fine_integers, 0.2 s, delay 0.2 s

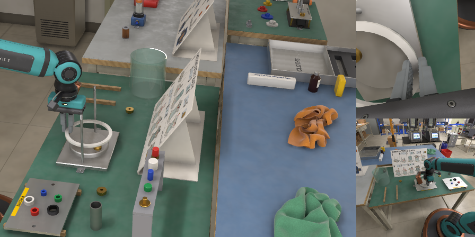R 410 57 836, -1 0 -100, -94 34 1, 10. Camera 334 -1427 1841, 24 80 -54, 97 -24 7
40985,5680,83631,18008,-25652,-137,1044

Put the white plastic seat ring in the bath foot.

41003,5674,81130,17939,-25560,-207,24
